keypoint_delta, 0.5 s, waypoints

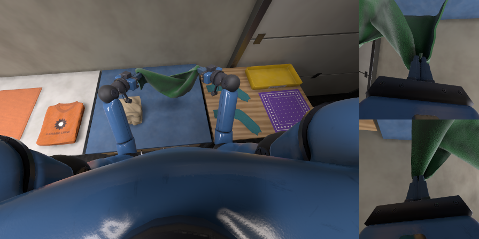R 117 512 515, -46 43 78, -86 0 -51, 4. L -227 512 480, 30 42 86, -94 0 33, 6. Base. Head -6 67. Camera 1704, 0 92 39, 100 0 0

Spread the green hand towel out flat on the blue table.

R500500500496500498504500502 L500500500504499498496499501 B500500500
